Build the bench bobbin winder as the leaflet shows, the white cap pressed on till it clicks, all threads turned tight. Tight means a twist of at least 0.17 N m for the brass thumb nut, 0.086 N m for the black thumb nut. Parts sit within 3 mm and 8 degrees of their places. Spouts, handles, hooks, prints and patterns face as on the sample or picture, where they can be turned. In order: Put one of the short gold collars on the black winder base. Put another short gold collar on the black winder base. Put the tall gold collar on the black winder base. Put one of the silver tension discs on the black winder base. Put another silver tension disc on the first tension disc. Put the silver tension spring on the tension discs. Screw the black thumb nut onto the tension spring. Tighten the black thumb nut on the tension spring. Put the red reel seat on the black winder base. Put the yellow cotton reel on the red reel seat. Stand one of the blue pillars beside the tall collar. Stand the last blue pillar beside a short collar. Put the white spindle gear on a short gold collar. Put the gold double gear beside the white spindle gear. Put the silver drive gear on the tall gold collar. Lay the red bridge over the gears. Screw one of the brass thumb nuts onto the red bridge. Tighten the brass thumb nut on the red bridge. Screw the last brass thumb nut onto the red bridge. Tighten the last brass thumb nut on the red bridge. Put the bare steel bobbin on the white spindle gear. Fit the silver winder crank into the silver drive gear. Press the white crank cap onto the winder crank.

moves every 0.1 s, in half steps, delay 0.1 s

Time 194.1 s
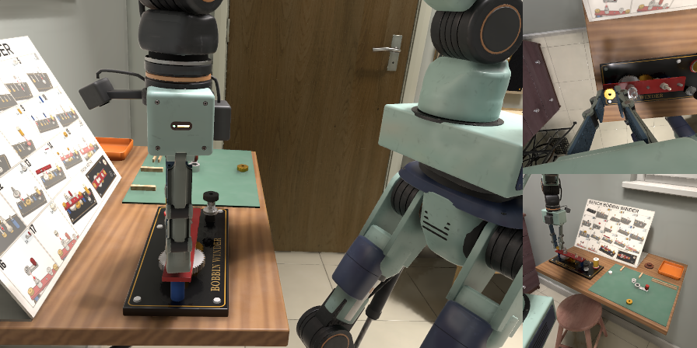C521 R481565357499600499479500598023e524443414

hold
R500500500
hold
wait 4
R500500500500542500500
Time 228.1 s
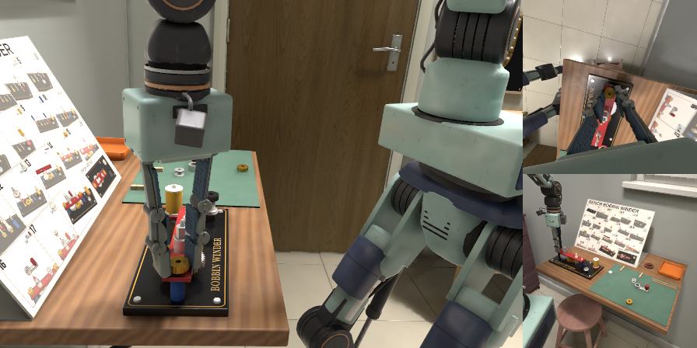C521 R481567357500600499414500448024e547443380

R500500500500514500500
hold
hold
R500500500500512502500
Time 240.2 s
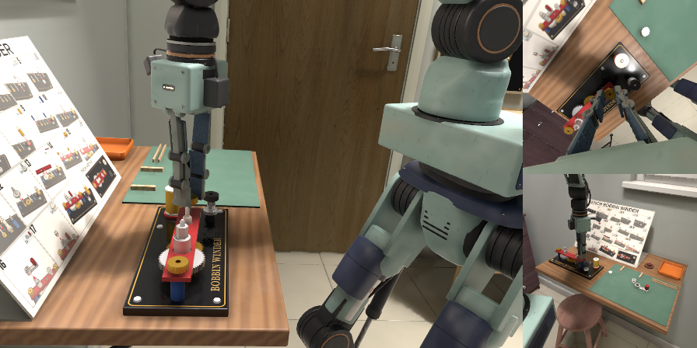C521 R478564396500600500545501589023e534431423

R500508500
R500508500
R500506500
R500500500
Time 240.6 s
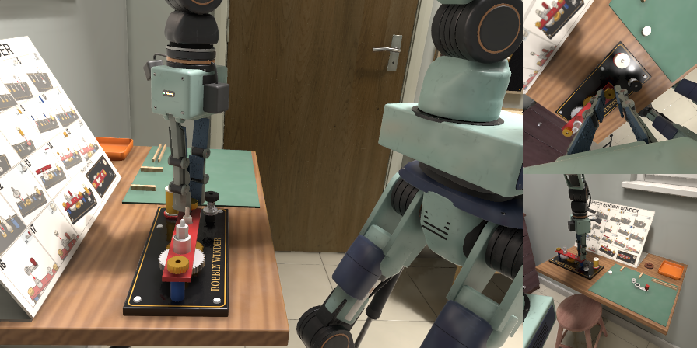C521 R478566396500600500545501589024e533432422

hold
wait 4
R500500500500506500500
R500500500500544500500
R500500500500586500500
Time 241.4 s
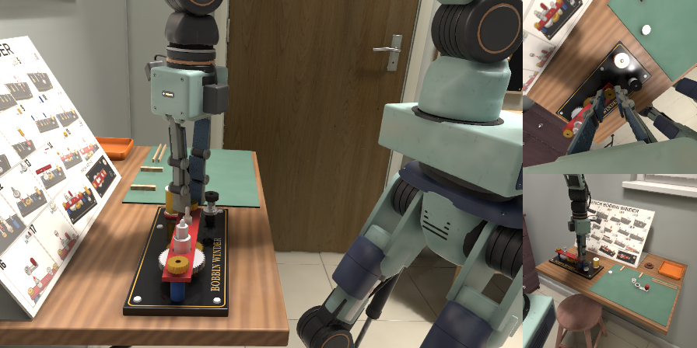C521 R478566396500600499550501586023e533432422

R500500500502604500500
R500500500502608500500
R500500500502606500500
R500500500500606500500
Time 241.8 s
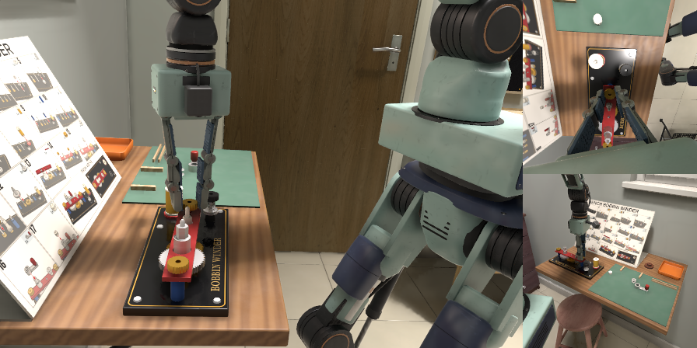C521 R479566396500600500596500527023e535431416

R500500500500606502500
R500500500502606502500
R500500500502608500500e512506459
R500502500500606500500
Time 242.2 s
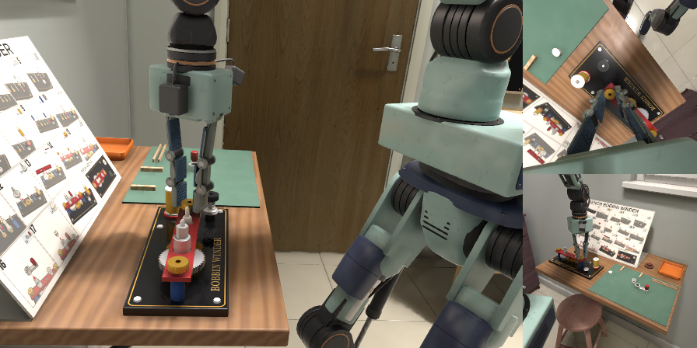C521 R479566396500600500586501449023e538432409

R500502500500608502500
R500502500500606502500
R498502500500604500500
R498502500500606500500
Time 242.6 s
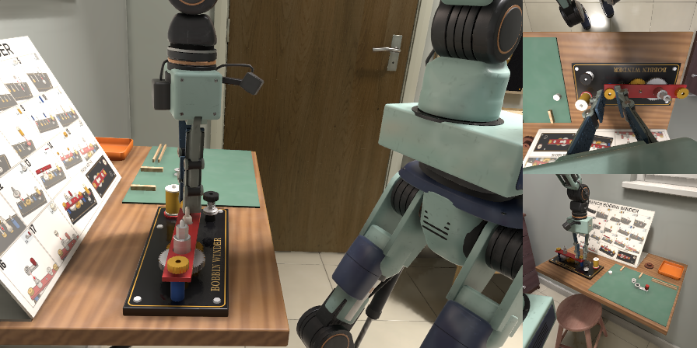C521 R479566396499600500523500403023e540433402

R498502500500608500500
R498502500500608502500e514514456
R498502500502608502500
R498502500502606500500
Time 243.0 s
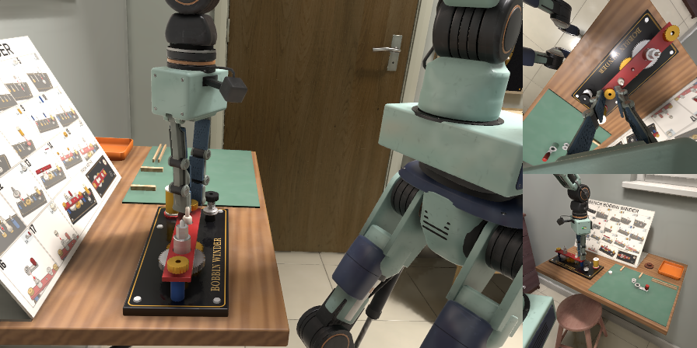C521 R479566396500600500445499417023e543435394

R498502500500606500500
R498502500500606502500
R498502500502608502500
R498502502502606502500
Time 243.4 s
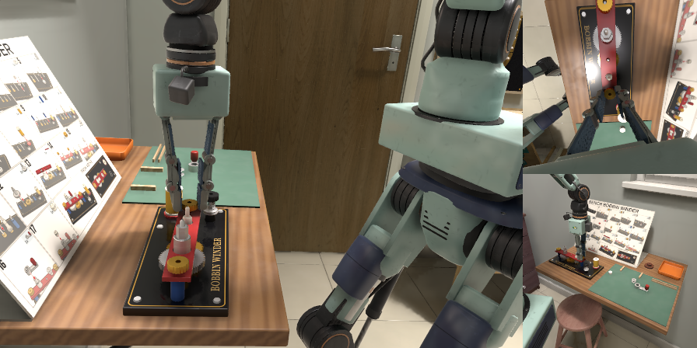C521 R479566395500600500402500482023e545439386

R498502502500606502500
R498502502500608502500e511528461
R498502502502608500500
R500502502502606500500
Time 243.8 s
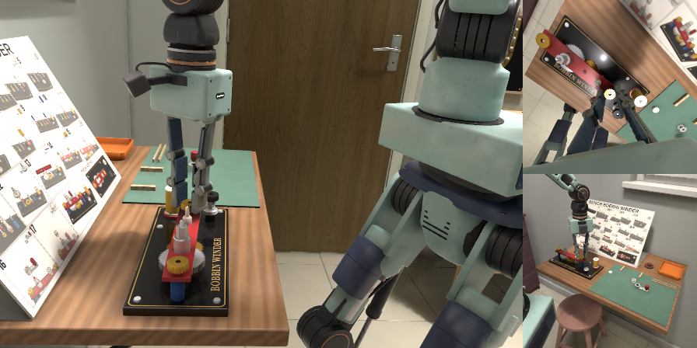C521 R479566396500600500419500559023e548444378

R500502502502606502500
R500502502502606502500
R500502502500608500500e507536466
R500502502500598500500
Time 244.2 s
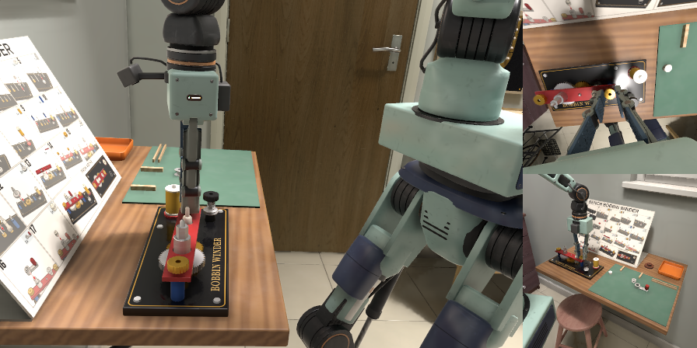C521 R479566396500600500488500599023e550450371

R500502502502560500500
hold
hold
R500502502500500500500
